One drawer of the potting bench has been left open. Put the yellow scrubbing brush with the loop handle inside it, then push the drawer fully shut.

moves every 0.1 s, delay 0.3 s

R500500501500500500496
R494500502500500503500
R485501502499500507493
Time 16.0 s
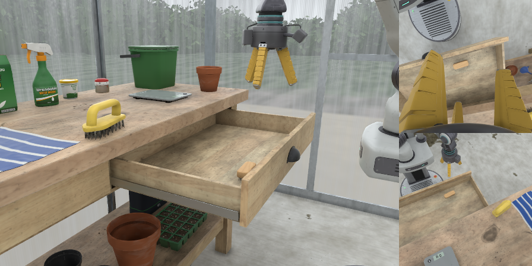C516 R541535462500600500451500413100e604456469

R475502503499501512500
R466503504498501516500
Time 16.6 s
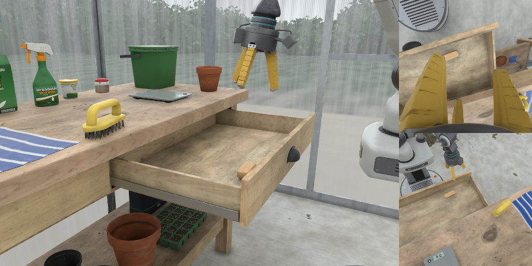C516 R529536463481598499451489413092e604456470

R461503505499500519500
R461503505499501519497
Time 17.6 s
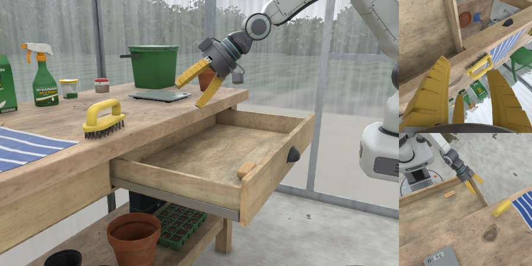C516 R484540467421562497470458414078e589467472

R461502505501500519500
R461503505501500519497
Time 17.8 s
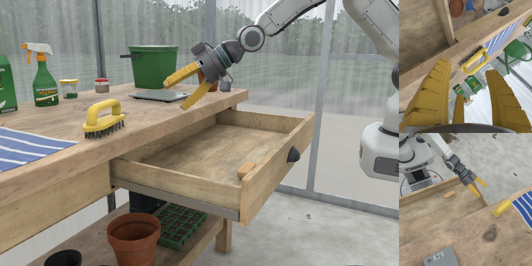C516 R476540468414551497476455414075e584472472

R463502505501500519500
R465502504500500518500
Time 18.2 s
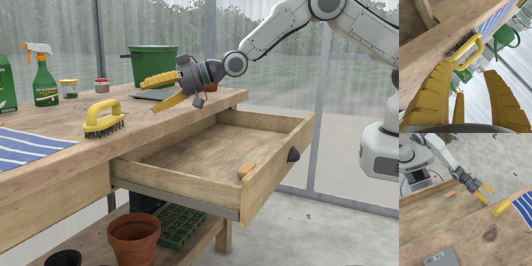C516 R461542470404529498487451414070e575484472

R488500502501500507500
R495500501500500503497
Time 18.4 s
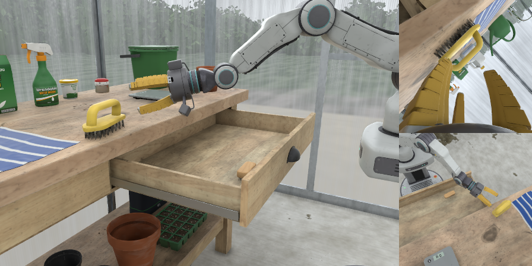C516 R452542471401515499494450414070e568497473

hold
hold
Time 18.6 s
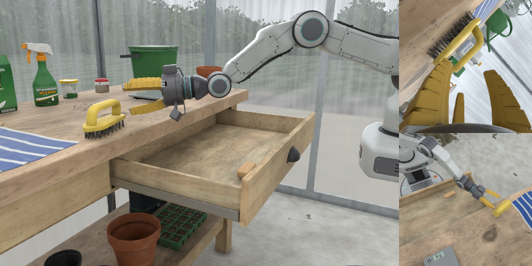C516 R449542471400509499497450413070e567502473

hold
hold
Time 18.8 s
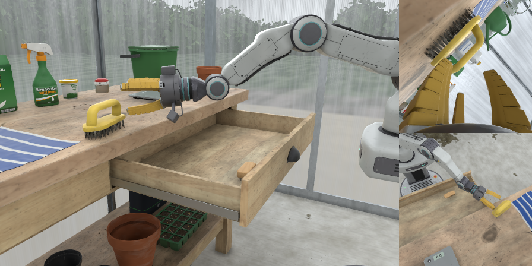C516 R449542471400508499497450413070e566502473

R501499501
hold
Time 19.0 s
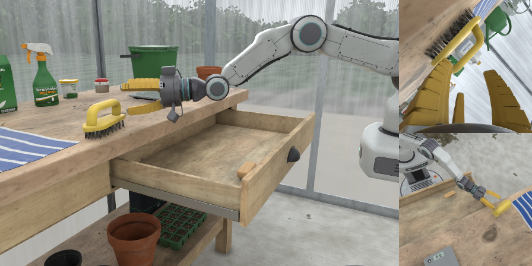C516 R449542471400508499497450414068e566503473

hold
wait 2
R501499501
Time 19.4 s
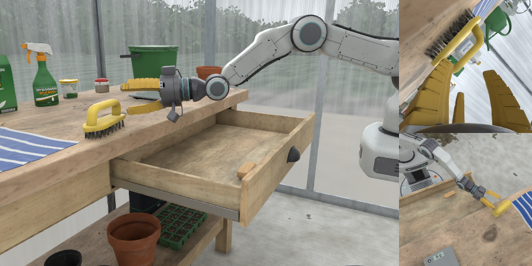C516 R449542471400508499497450413068e566503473

R501498502
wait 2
R501500501
hold
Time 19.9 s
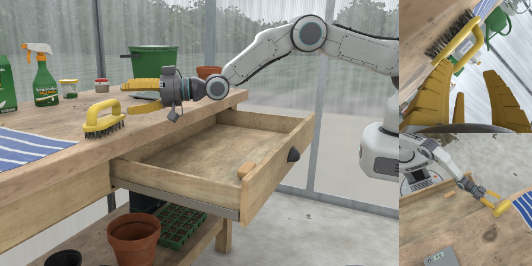C516 R449542471400508499497450413068e566502473

R499500501
R488501501501500501500
R478502501
R475502501
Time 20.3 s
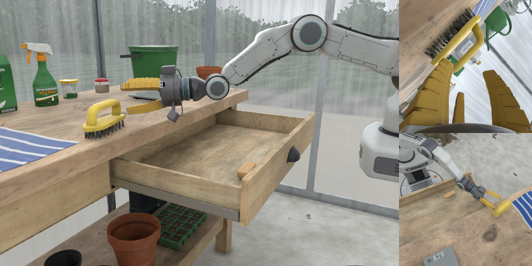C516 R449542471400508499497450413068e566503473

R479501501
R487503501
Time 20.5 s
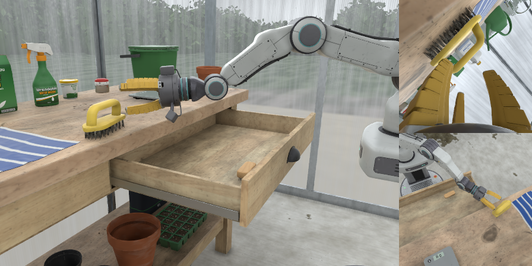C516 R445543471400508499497451413068e564509473

R496506503
R507504512500502500500
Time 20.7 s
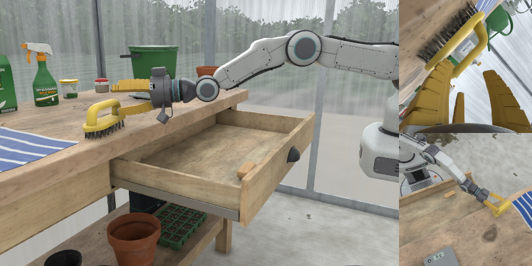C516 R439543471400508499497451413068e563518473

R516503523500503500500
R522502531500504500500
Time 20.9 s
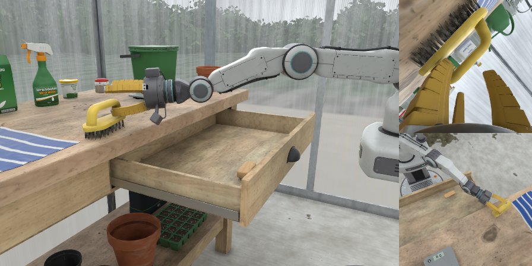C516 R437544471400508499497451413067e562522473

R524502534500505499500
R525502536500505499500
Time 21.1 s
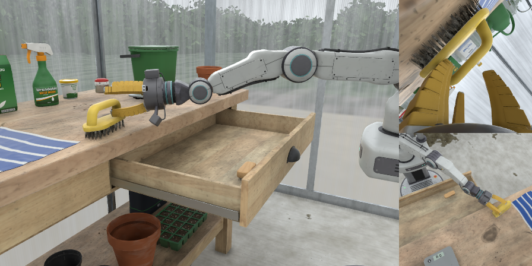C516 R438544473400507500497451413066e563520473

R526502537500505499500
R526502537500506499500
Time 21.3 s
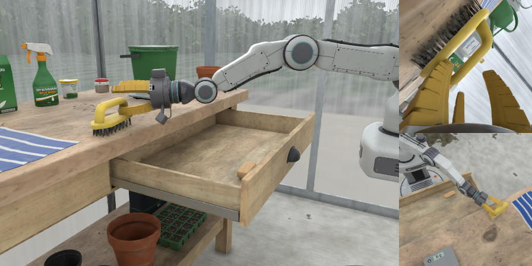C516 R444544480400507503494451413066e565509477

R526502537500506500500
R526502537500506500500
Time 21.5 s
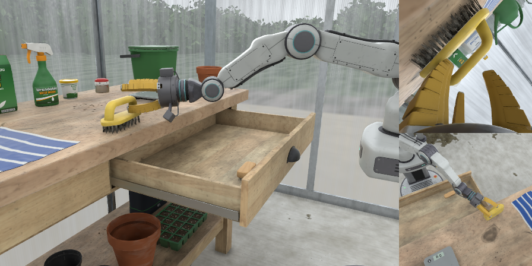C516 R449544488401507507490451414066e566503480

R525502535500506499500
R521502530500505499500
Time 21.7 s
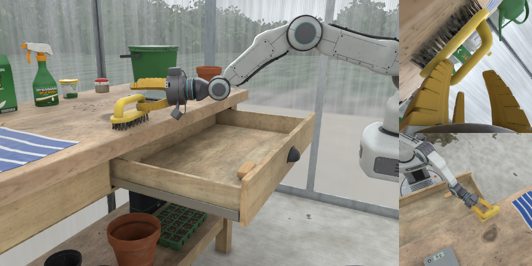C516 R454544495401507511487451414066e568499483

R515501522500504499500
R509497513
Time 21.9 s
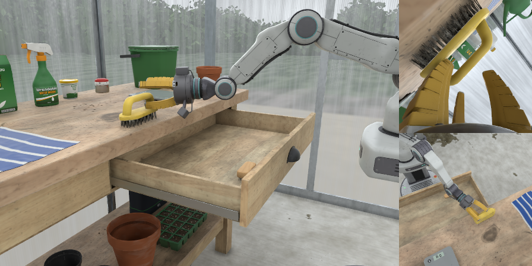C516 R459544502401507515484450415066e570496486

R508494506
R516494500
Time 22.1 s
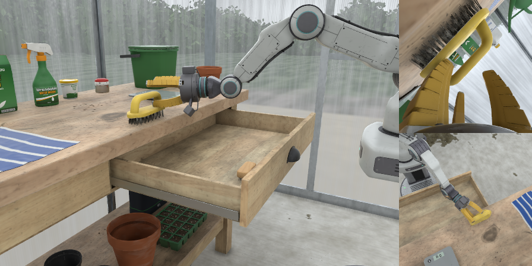C516 R463544507402507518481450415066e571494488

R524495497499500500500
R523497498494501498500
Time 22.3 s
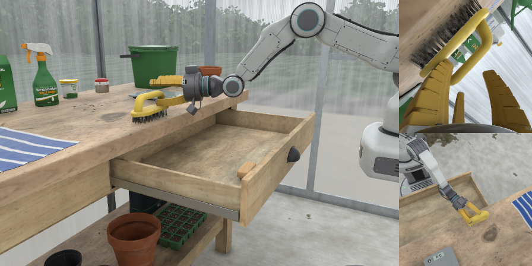C516 R465544509402508519480451416067e572493488

R517498500490501495500
R509498502487502493500
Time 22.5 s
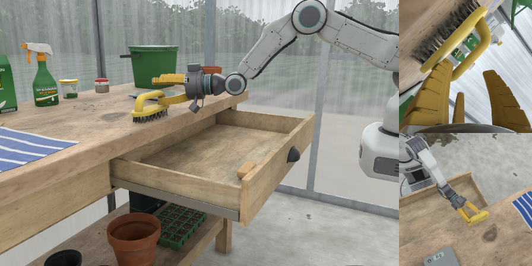C516 R468543508402508519479451416068e574489488

R503497503484503492500
R500497504483504491500
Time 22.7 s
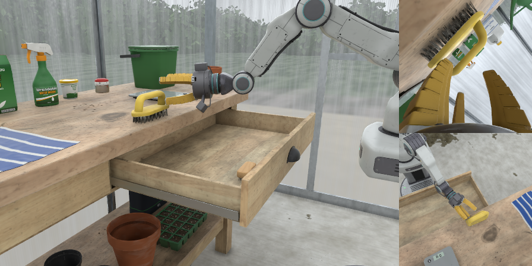C516 R473543508403511519478446419068e576485488

R501498504483504491500
R501498504484505491500
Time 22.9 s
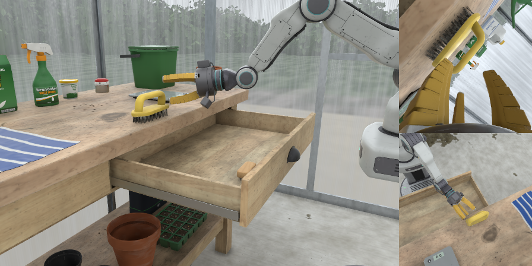C516 R474542508404519519473440425068e578481488

R501498504484505491489
R501498504484506491500
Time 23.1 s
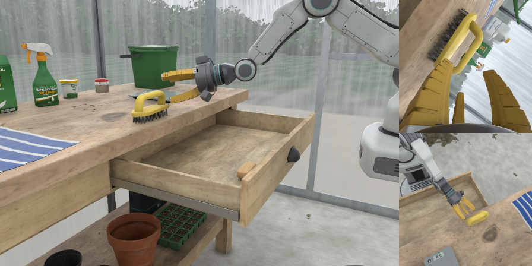C516 R474542509406527519467433434068e580479488

R501497503484507491478
R501497503485507491500
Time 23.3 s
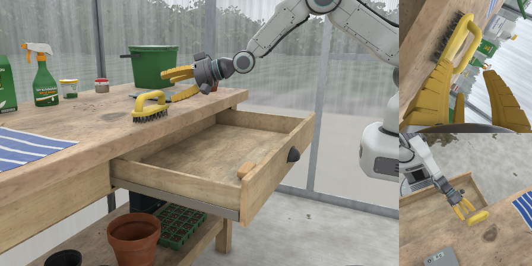C516 R474542509408534519462429441068e580478487

R501498504486508491500
R501498504486508491500
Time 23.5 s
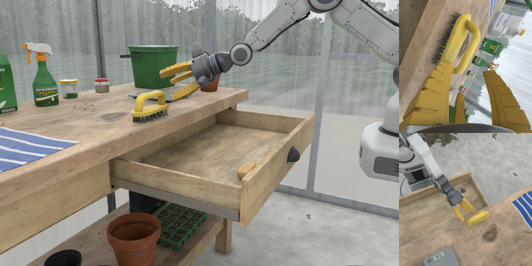C516 R474541510412544519452425455064e582476488

R501498504486509491500
R502498504486510491500
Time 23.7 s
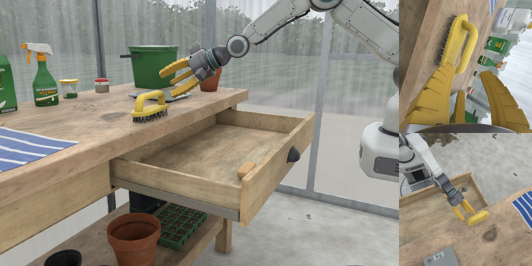C516 R474541510417552518445424466048e582476488

R501498504486510491500
R501498503487510491500
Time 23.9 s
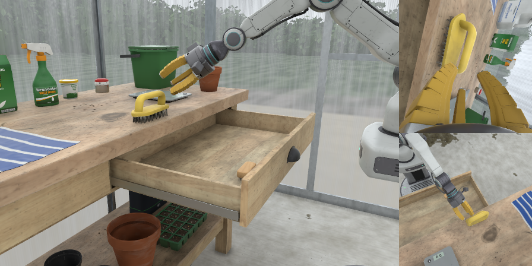C516 R474540511421559517438425478047e581477488

R501499503489510492500
R501498503491508494500
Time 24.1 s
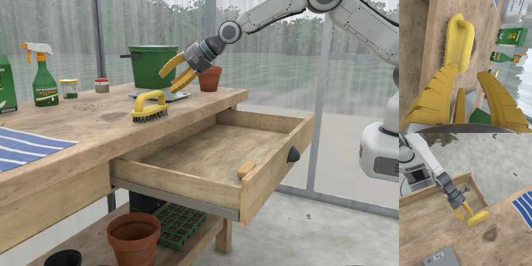C516 R474540512427566516432427491047e580479489

R502499503494505495500
hold
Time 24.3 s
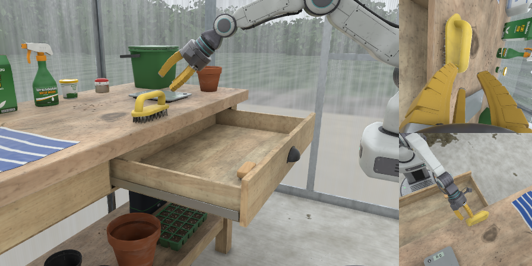C516 R474539512433572515427432503047e578481489

R501500501499501499500
hold
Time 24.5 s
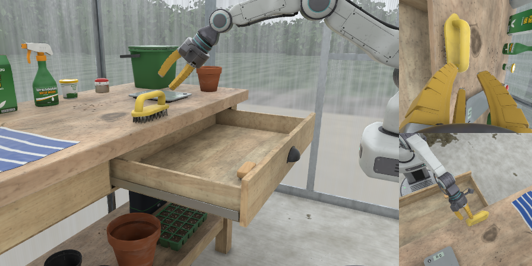C516 R474539513436575515425434509047e578483489

hold
R494510501
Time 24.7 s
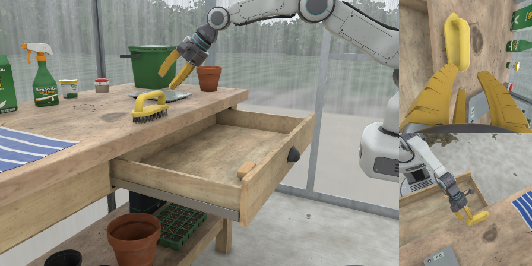C516 R474539513438577514424437512047e577484490

R488520502
R485525502
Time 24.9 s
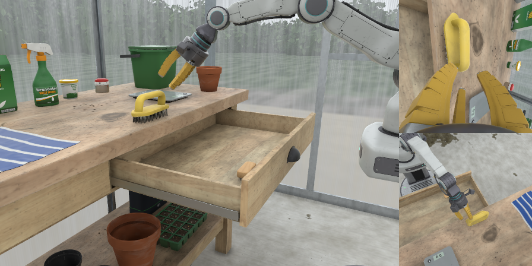C516 R474539513438578514424437513047e577484490

R486521503
R487518503
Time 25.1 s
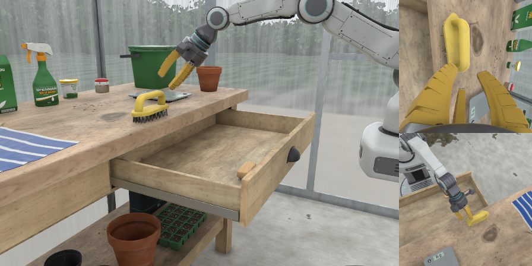C516 R473542513438578514424437513047e574489490

R489514504
R494508502
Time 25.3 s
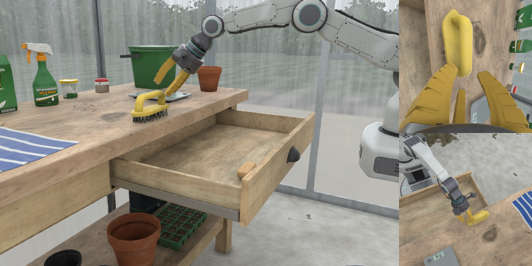C516 R469547513438578514423437513047e571495491

R498502501
hold
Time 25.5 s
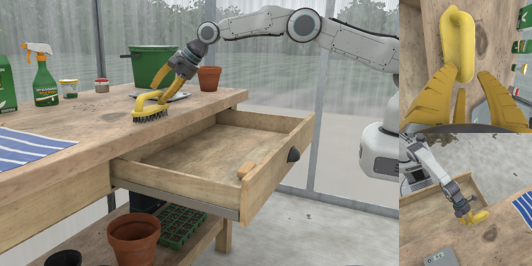C516 R466551514438578514423437513047e568502491

R501499501500500500460
R501500501500500500460
